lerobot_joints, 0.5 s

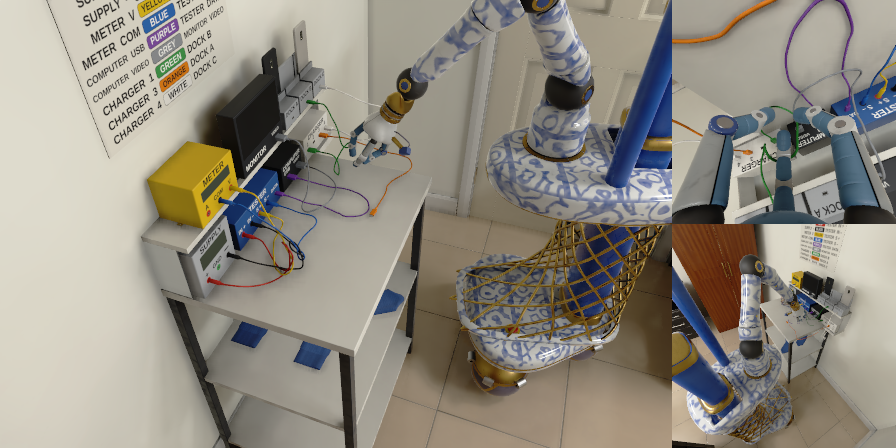R joints -45 29 -37 119 54 11 -57, 572 93 912, 51 0 -86, 80 37 47, 25, tips 0 -20 147, 17 11 147, -18 10 147. Torso joints 515. Base. Camera 467 1266 1749, 11 -73 -67, -99 -11 -4
{"j1.pos": -44.6, "j2.pos": 29.4, "j3.pos": -37.0, "j4.pos": 118.9, "j5.pos": 54.0, "j6.pos": 11.2, "j7.pos": -57.0, "grip.pos": 18, "thumb_x.pos": 0.0, "thumb_y.pos": -20.4, "thumb_z.pos": 146.9, "index_x.pos": 17.5, "index_y.pos": 10.7, "index_z.pos": 147.1, "middle_x.pos": -18.0, "middle_y.pos": 9.9, "middle_z.pos": 146.9, "t1.pos": 515.3, "forward.pos": 0.0, "left.pos": 0.0, "turn_left.pos": 0.0}

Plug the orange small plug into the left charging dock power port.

{"j1.pos": -41.3, "j2.pos": 28.9, "j3.pos": -36.5, "j4.pos": 117.5, "j5.pos": 69.1, "j6.pos": 23.4, "j7.pos": -33.2, "grip.pos": 18, "thumb_x.pos": 0.0, "thumb_y.pos": -20.4, "thumb_z.pos": 146.9, "index_x.pos": 17.4, "index_y.pos": 10.7, "index_z.pos": 147.1, "middle_x.pos": -18.9, "middle_y.pos": 10.6, "middle_z.pos": 146.9, "t1.pos": 515.2, "forward.pos": 0.2, "left.pos": -0.1, "turn_left.pos": 0.0}
